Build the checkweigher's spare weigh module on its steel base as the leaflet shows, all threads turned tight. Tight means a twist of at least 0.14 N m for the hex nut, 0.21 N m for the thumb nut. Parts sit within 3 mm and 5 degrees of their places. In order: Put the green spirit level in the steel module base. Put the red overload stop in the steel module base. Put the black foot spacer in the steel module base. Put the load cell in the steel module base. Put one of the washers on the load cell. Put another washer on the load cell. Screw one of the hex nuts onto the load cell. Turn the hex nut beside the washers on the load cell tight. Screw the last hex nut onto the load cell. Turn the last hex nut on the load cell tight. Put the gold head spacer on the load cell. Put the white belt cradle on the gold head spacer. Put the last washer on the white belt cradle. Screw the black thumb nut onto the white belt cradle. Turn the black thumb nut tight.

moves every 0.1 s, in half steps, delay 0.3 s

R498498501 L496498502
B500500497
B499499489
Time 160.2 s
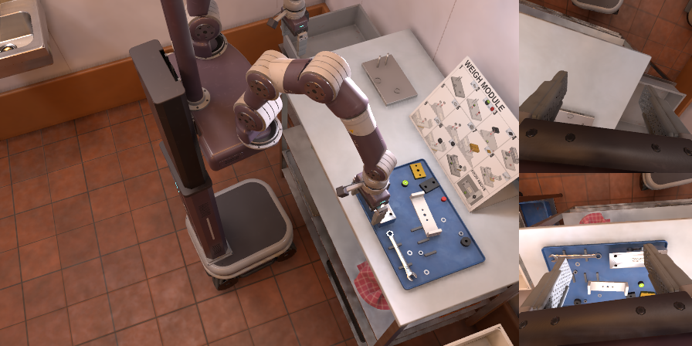C561 R563821399499600500455499589094e528708423 L519806546501600500456500590094e476694538

L498500501 B497498478
B496497466
B495497456
B494496446
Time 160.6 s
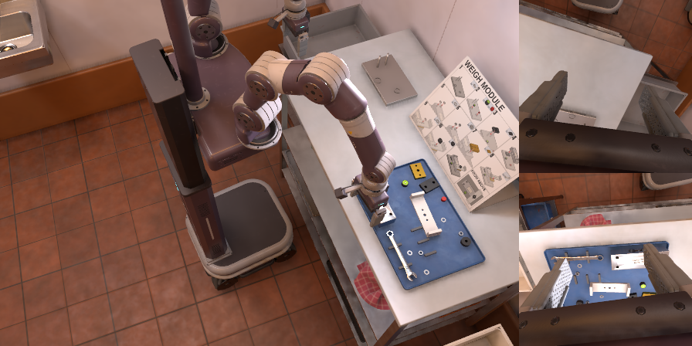C561 R560820396499600500458499591094e526708420 L520806544501600500459500591094e477694537

R496498502 B493495438
B492495431
B491494425
B491494421
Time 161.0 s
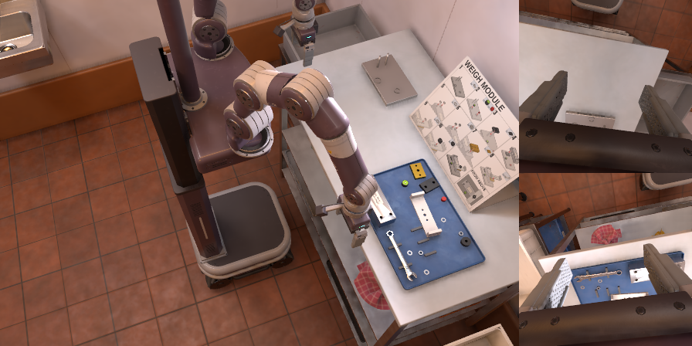C561 R544821378499600500472499596094e514708408 L527806530501600500473500596094e484694531

B491494419
B491494418
B491494419
B491494422
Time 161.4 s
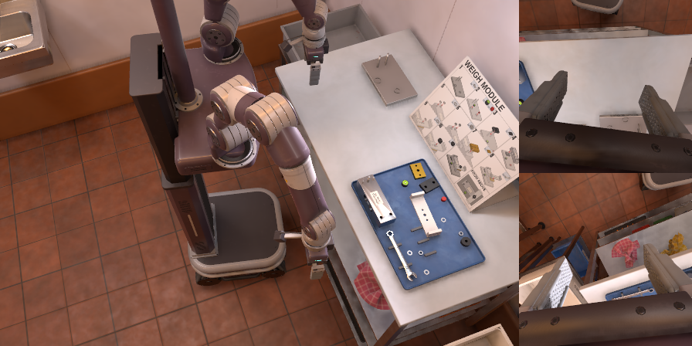C561 R516821357499600501495499600094e493708393 L533806509501600500495500600094e491694519

B491494426
B492495432
B493496440
B494496448
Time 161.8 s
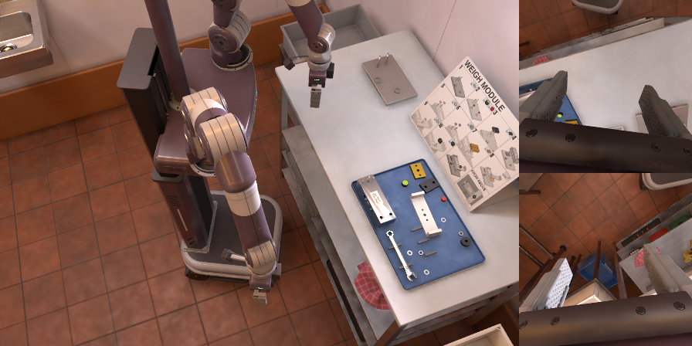C561 R483821343499600501517499598094e469708383 L534806487501600500518500598094e495694507

B495497458
B497498469
B498498480
B499499491
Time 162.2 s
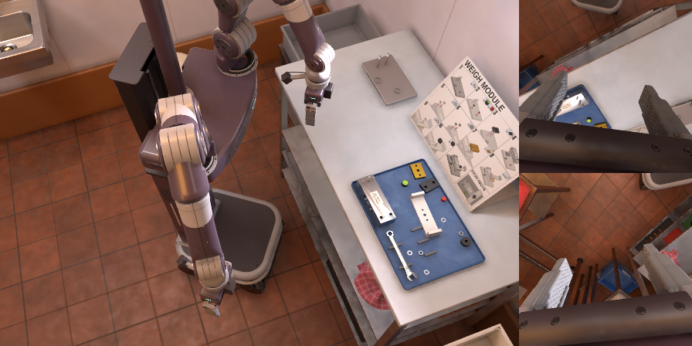C561 R459821338500600501532499595094e451708380 L532806472501600500533500594094e497694498

B501501493
B503503485
B504505473
B505507462
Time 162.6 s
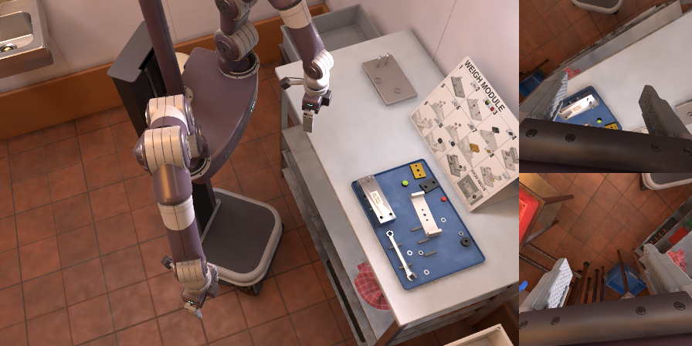C561 R452821337500600501536499593094e447708379 L531806468501600500537500593094e497694495

B507509452
B509510443
B511512435
B512513428
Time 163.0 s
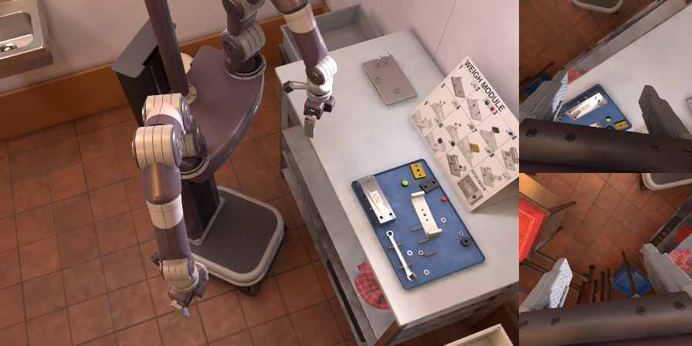C561 R441821339500600501546499589094e440708381 L533806461501600500546500589094e502694491

B512514423
B512514420
B513514418
B513514418
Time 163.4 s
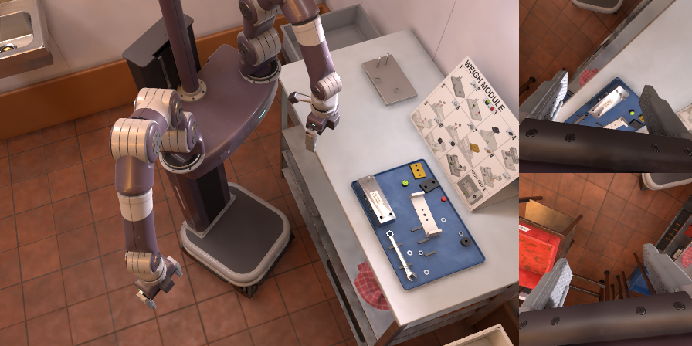C561 R420821345500600501563499578094e427708386 L535806446501600499563500578094e511694482

B513514420
B512514423
B511513428
B510511436
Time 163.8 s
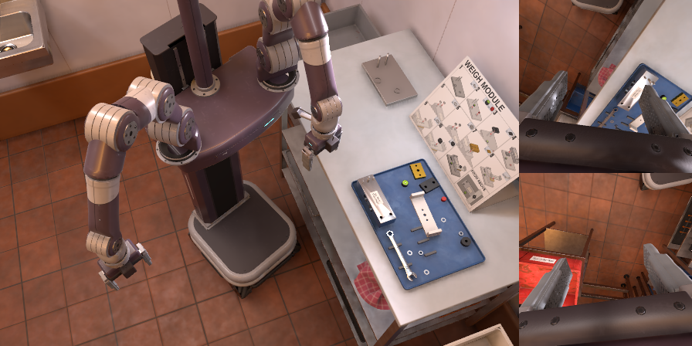C561 R398821357500600501579499561094e414708396 L533806429501600499580500561094e518694469

B509510444
B507509453
B505507463
B504504475
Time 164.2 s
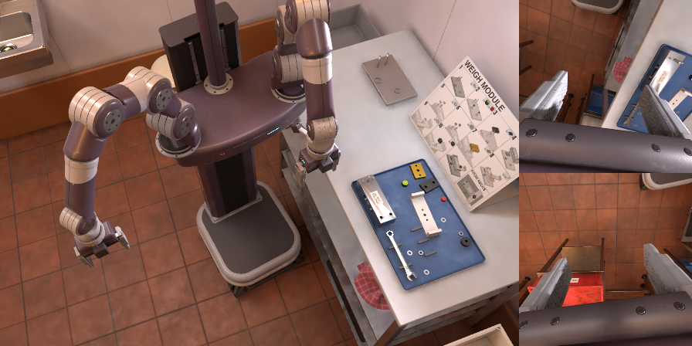C561 R382820371500600501589499545094e406708405 L529806415500600499590500544094e521694458

B502502486
hold
hold
hold
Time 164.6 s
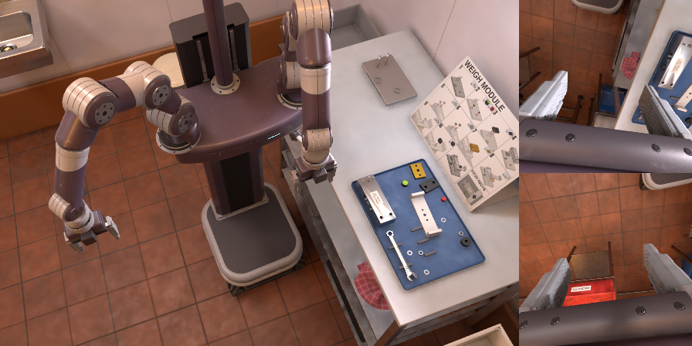C561 R376820377500600501593499537094e403708410 L526806410500600499593500537094e522694453

hold
hold
L516508510500500500460
L533518517501498502460
L555530526501498502460
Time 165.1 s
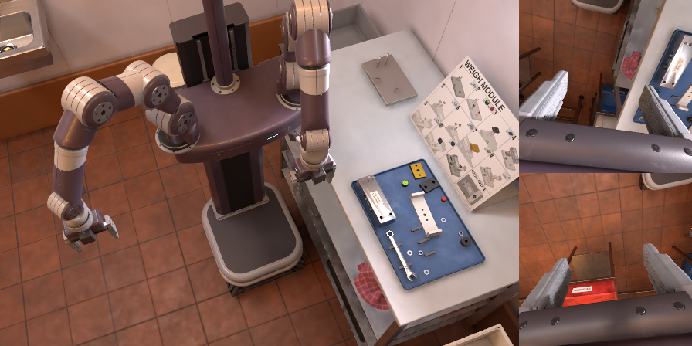C561 R376821377500600501593499537094e402708410 L526806410500600499593500537094e522694453

L572540533500498500474
L581546538499496498500
L585548541
L586548542502496499500
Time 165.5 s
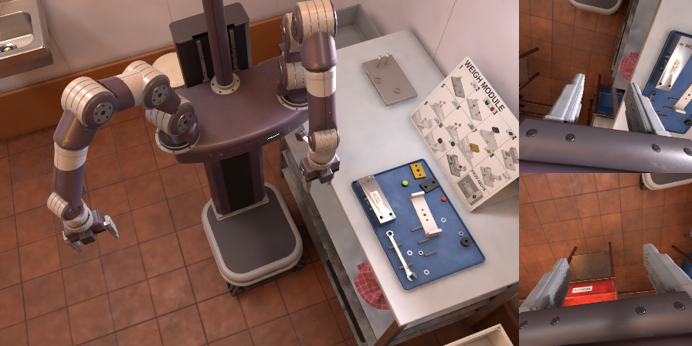C561 R376821377501600501593499537094e402708410 L534811413499600500593501538040e527696450

L586548542
L587548540499496498500
L587550540
L587550541501496497500
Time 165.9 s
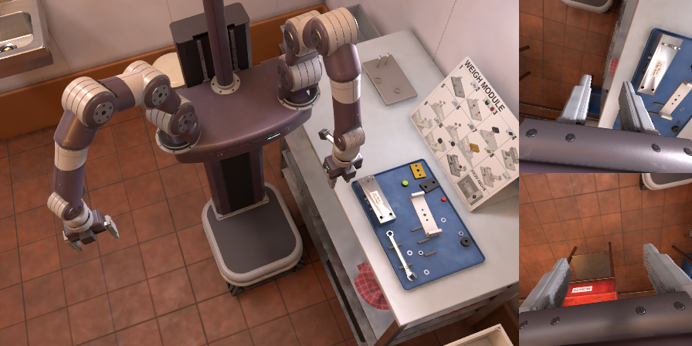C561 R376821377501600501593499537094e402708410 L551821421498600500592501540038e540702447

L587550541501496497500
L587548540
L587548540501496497500
L587550540501496497500
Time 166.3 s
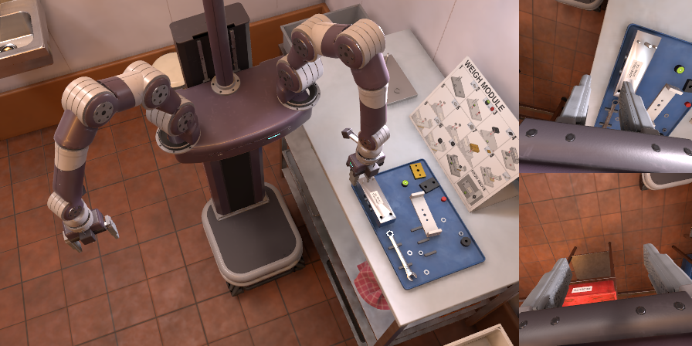C561 R376821377501600501593499537094e402708410 L569832429498600500591502542038e556711446

L587550540
L587550540498496496500
L587548540
L581548538501496497500
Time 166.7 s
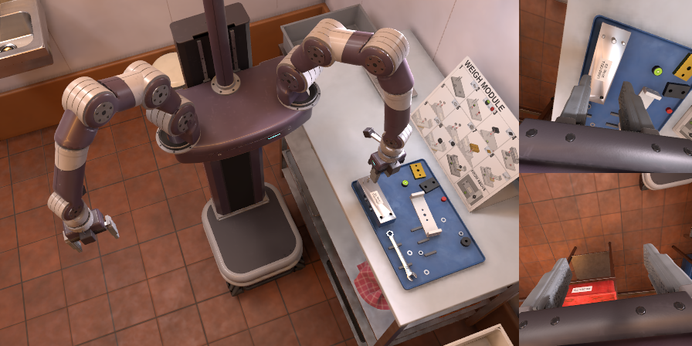C561 R376820377500600501593499537094e402708410 L587842437498600500590501544038e570721450

L572548533
L549544523501498497500
L526534512
L509518505
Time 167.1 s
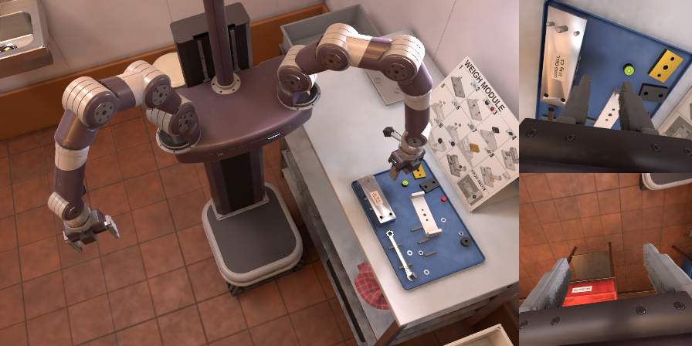C561 R376820377500600501593499537094e402708410 L605853444499600500588501547038e582733456

hold
hold
hold
L499500503
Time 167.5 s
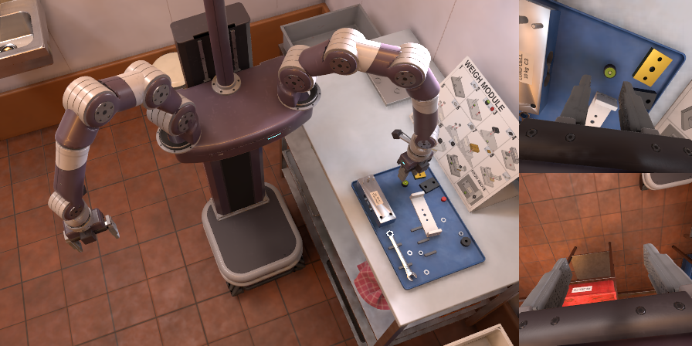C561 R376820377500600501593499537094e402708410 L610859446499600500588501547038e585738456

hold
hold
hold
hold
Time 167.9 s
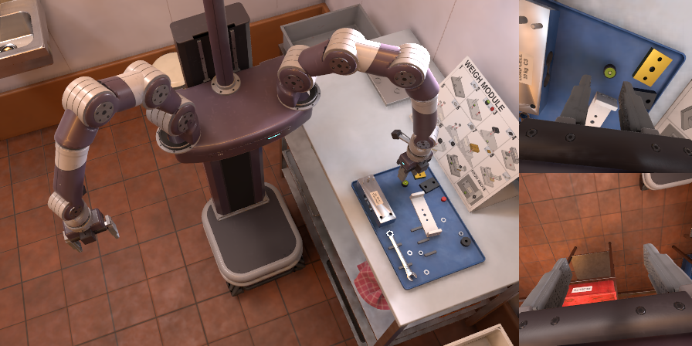C561 R376820377500600501593499537094e402708410 L610859446500600500588500547038e585738456

L500512504
L503528505
L506542504
L508548503500498500500
L506546504
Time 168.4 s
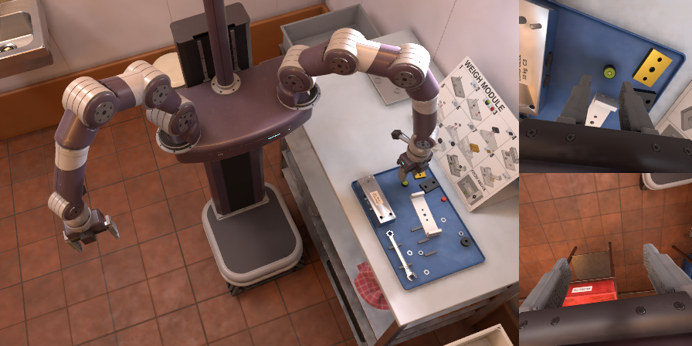C561 R376820377500600501593499537094e402708410 L610861447500600500588500547038e586740456

L504540503
L501528502
L499518503
L499508503
